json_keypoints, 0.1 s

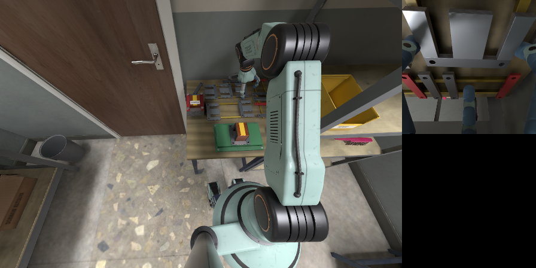R 583 -151 876, -2 -32 -95, 82 -55 16, 101, tips 0 -70 147, 53 38 147, -35 20 146. Base. Camera 33 202 1492, 42 -6 -91, -13 -99 0
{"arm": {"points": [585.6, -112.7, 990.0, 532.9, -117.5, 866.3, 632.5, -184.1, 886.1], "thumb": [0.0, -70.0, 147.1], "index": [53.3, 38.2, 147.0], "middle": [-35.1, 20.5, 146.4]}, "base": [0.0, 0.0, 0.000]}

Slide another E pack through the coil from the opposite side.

{"arm": {"points": [585.5, -112.6, 990.7, 549.8, -128.5, 870.3, 616.0, -172.8, 883.6], "thumb": [0.0, -47.4, 147.0], "index": [33.0, 14.6, 145.0], "middle": [-27.1, 15.3, 144.0]}, "base": [0.0, -0.2, 0.000]}
